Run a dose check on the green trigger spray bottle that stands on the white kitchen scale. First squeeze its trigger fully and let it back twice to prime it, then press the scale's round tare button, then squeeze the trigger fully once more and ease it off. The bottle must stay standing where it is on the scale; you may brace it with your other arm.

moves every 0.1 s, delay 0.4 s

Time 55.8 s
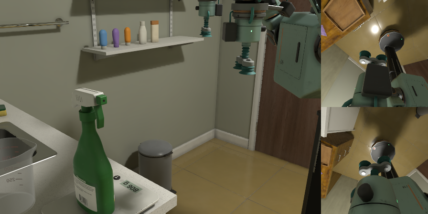C519 R532529505501600501498499600040e574464564 L539536408501600501498499600040e580458467

hold
L495502496499499501500
L486506490499497501500
L474510483498494502500
L464514475496492503500
L459517471495491503500
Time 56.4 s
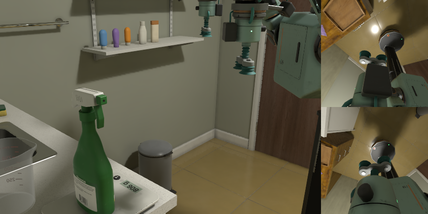C519 R532529505501600501498499600040e574464564 L539536408500600500498500600040e580458467

L458517471495491504500
L457516472495491504500
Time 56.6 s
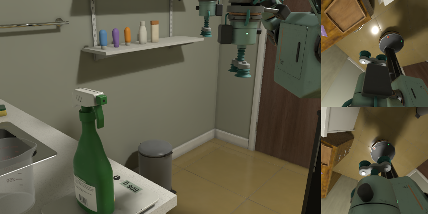C519 R533529505501600501498499600040e574464564 L535538405500600499495501600040e578459465

L457515473495490504500
L456515474495490505500
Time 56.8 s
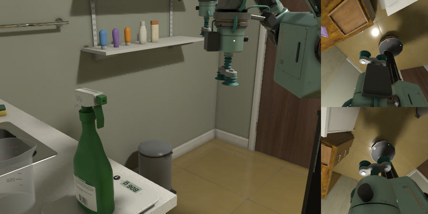C519 R532529504501600501498499600040e574464564 L527541399498600496488504599040e574462459

L455515475495491505500
L457513478495492504500
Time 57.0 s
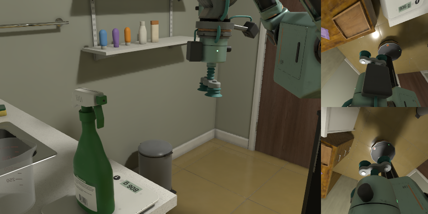C519 R532529504501600501498499600040e574464564 L517545393496600493481507598040e570467453

L462510482496493503500
L470506489497494503500
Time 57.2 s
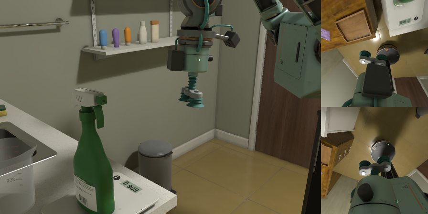C519 R532529505501600501498499600040e574464564 L508548387494599489473509596040e565472446

L479503494498496503500
L488501498498498502500
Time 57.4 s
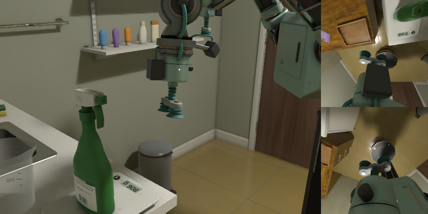C519 R532529504501600501498499600040e574464564 L498551381493599485467512594040e562479440

L495499500
hold
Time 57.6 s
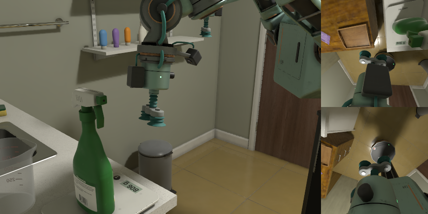C519 R532529504501600501498499600040e574464564 L490554378492598482462513592040e559486434

hold
L500500500
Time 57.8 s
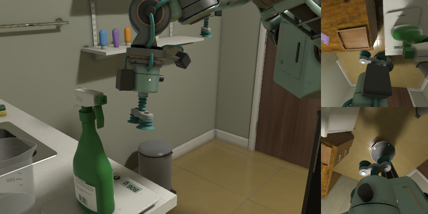C519 R532529504501600501498499600040e574464564 L486554376491598481459514590040e557490431

L498501502499504499500
L496501504499510497500
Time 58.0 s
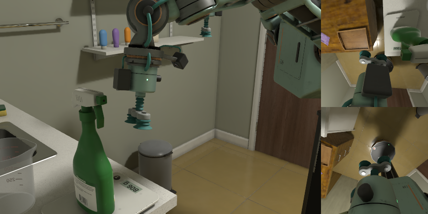C519 R532529504501600501498499600040e574464564 L486554377491598480459514590040e557491431

L494501506499513496500
L493502506498515496500
L492502506498516496500
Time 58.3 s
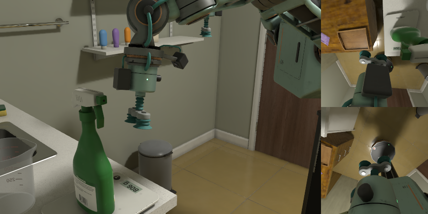C519 R532529504501600501498499600040e574464564 L486554377491598480459514590040e557491431

L492501506498516495500
L493501507498515495500
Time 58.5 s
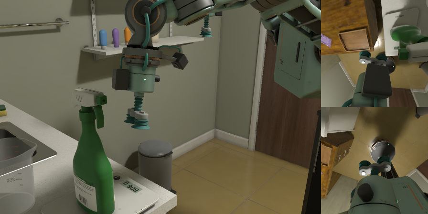C519 R532529504501600501498499600040e574464564 L485554378491598480466516593040e556492431

L493501507498515496500
L493501507498516496500
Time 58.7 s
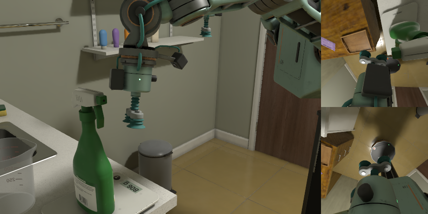C519 R532529504501600501498499600040e574464564 L483555379492598480477518596040e555494431

L493501507498516496500e496513496
L493501507498516495500
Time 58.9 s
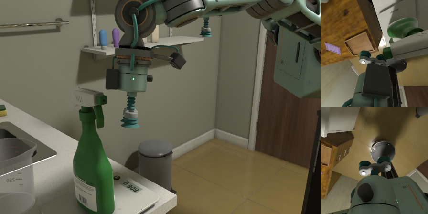C519 R532529504501600501498499600040e574464564 L481555380493598479490520597040e554497430

L493501506498515495500
L492501506498512497500
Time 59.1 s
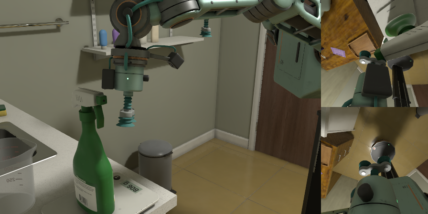C519 R532529504501600501498499600040e574464564 L480555381494597478501522598040e553499430

L492500508498508498500
L492500509497504497500
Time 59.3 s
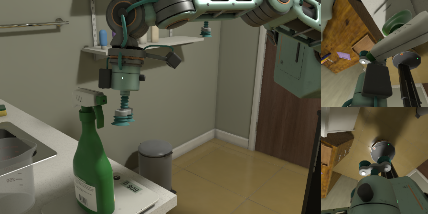C519 R532529505501600501498499600040e574464564 L478555383494597478514523596040e552501429

L493500508496501495500
L495500505495500494500
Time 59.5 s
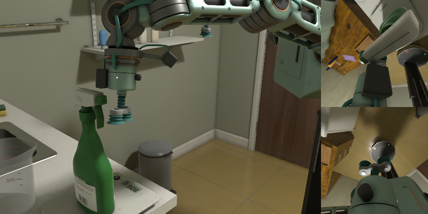C519 R532529504501600501498499600040e574464564 L477556384495597477526524594040e551505428

L497501502494500494500
L499504500496500495500
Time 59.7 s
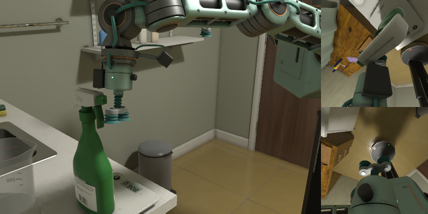C519 R532529504501600501498499600040e574464564 L475556386495597476533525591040e551507429

L500508500497500496500
L501514499497500496500
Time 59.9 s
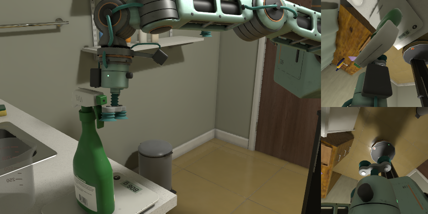C519 R532529505501600501498499600040e574464564 L473556388498596473535526590040e549510429

L501519497497500495500
L500520497
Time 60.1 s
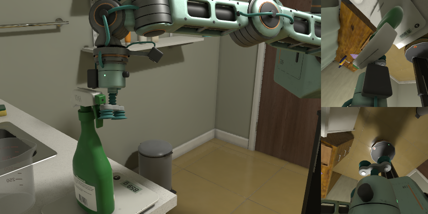C519 R532529504501600501498499600040e574464564 L473556388503595469536528589040e548513430

L499520497
hold
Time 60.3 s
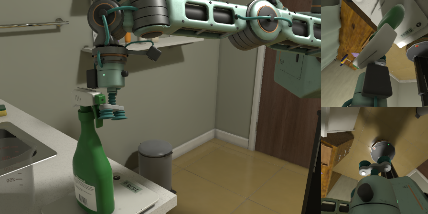C519 R533528505501600501498499600040e574464564 L473555388504594467536529589040e548515430

hold
L499521498499500495500
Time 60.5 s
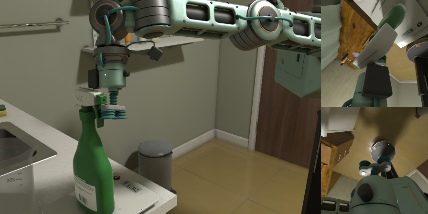C519 R534528505500600501498499600040e573464564 L473555388504594466536530588040e547515430

L498523499501500496500
L498524500502500498500
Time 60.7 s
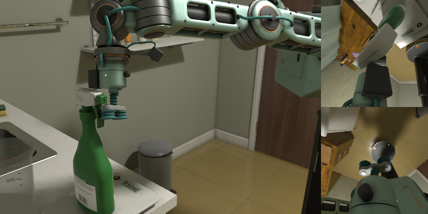C519 R534528505500600501498499600040e573464564 L473556388503594467536530588040e548515430

L497525500503500499500e500505498
L497525500504500500500e500506496
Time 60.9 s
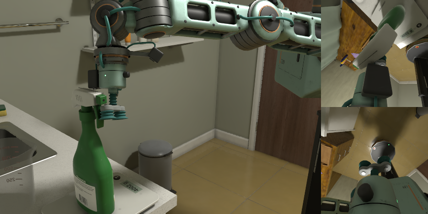C519 R534528505500600501498499600040e573464564 L473556388502595467536530589040e548515430

L496525501505500501500e501504497
L496524501506500501500e501502498
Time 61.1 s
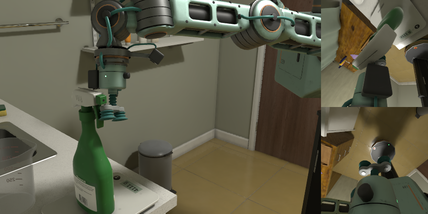C519 R534528505500600501498499600040e573464564 L473556388500595470535528589040e548515429

L496523501506500501500e501502498
L497522500504500501500e500503498
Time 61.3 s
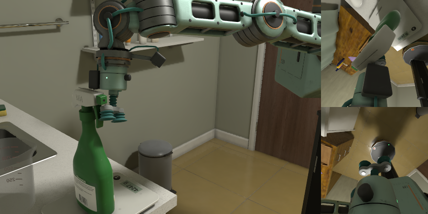C519 R534528505500600501498499600040e573464564 L472557389495596474534526590040e549513428

L498521500504501500500e499504498
Le499506498
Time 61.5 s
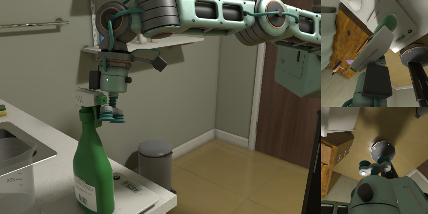C519 R534528505500600501498499600040e573464564 L471558389490597478532524592040e549512427

L498521498
L498520498502500497500
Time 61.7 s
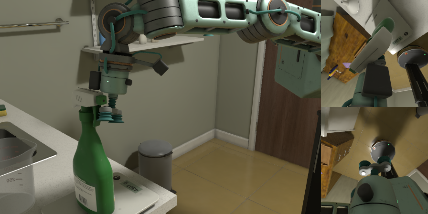C519 R534528505500600501498499600040e574464564 L471558390486598483531521593040e550510427

hold
hold
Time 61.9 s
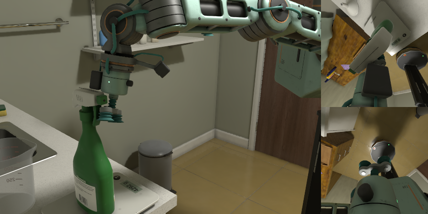C519 R534528505500600501498499600040e574464564 L470559390483597484531520593040e550509427

L500520497500500495500
L500520497498500493500
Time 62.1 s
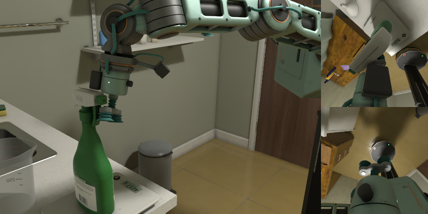C519 R534528505500600501498499600040e574464564 L470559390483597485531520593040e551509427

L501520496497501492500
L501519496495501490500
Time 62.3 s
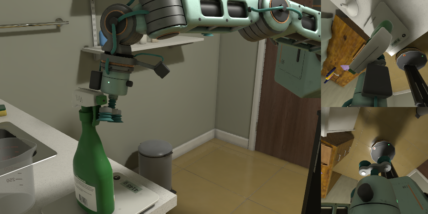C519 R534528505500600501498499600040e574464564 L470559390483597485531520593040e551510427

L501518495494501488500
L502518495493501488500
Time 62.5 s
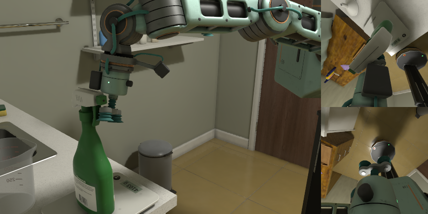C519 R534528505500600501498499600040e574464564 L471559390484597484531520593040e550510427

L502518495492500488500
L502517496492500487500
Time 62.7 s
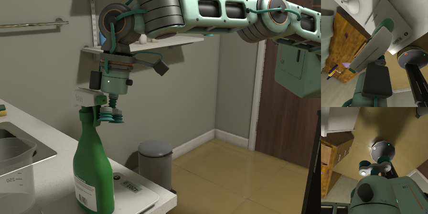C519 R534528505500600501498499600040e574464564 L471558390487597481532522592040e550511427

L501518496493501487500
L501519496494501488500
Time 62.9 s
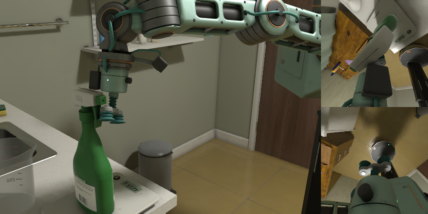C519 R534528505500600501498499600040e574464564 L472558389492597477533524591040e549512428

L500521497497500492500e495506508
L499523499500500495500
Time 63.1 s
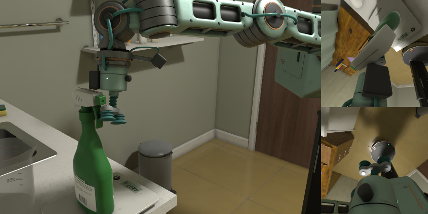C519 R534528505500600501498499600040e574464564 L472557388496596473533527590040e549513428

L498524500502500497500
L497524500504500499500
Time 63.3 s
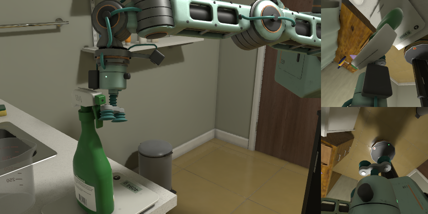C519 R534528505500600501498499600040e574464564 L473556388500595469535529589040e548516429

L497525500505500500500
L496524500505500501500
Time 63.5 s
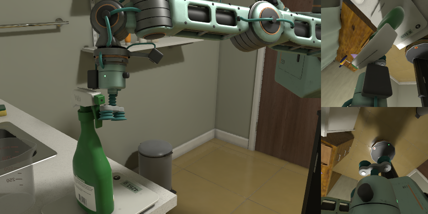C519 R534528505500600501498499600040e574464564 L472556388501595469535529589040e548515430

L496523501505500502500
L496522501506500502500
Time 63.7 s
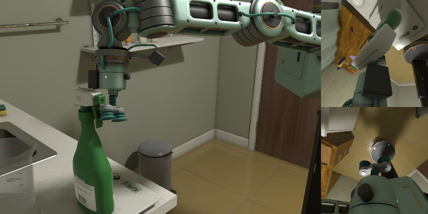C519 R534528505500600501498499600040e574464564 L472557389498596472534527590040e548513430

L496521500505500500500
L497521500504500499500
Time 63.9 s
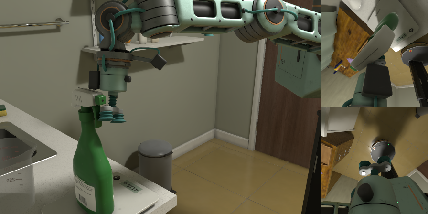C519 R534528505500600501498499600040e574464564 L472558389493597477533524591040e549510429

L498520499503500499500
L498520498502500497500
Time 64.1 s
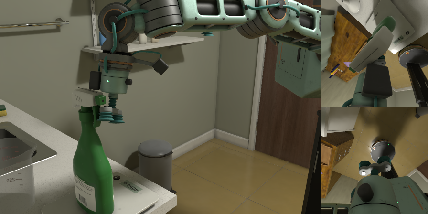C519 R534528505500600501498499600040e574464564 L471558390487597481532522592040e550507429

L499520498500500495500
L500519497499500493500
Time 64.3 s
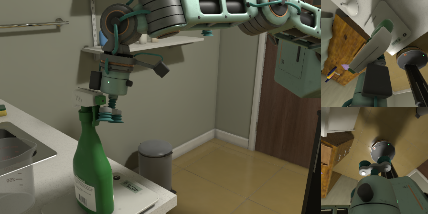C519 R534528505500600501498499600040e574464564 L470559390484597484532520593040e551506429

L501519496497500491500
L501519495495500489500
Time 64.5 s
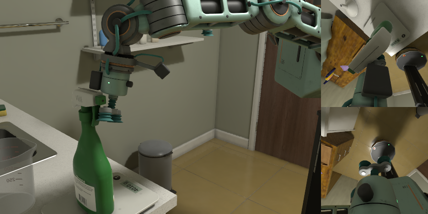C519 R534528505500600501498499600040e574464564 L470559390482597485531520593040e551505429

L501518495494501488500
L502517495493501487500
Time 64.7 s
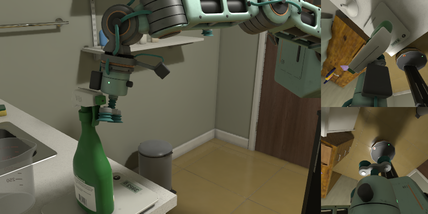C519 R534528505500600501498499600040e574464564 L470559390483597484531520593040e551506429

L502517495492500487500
L502517496492500487500
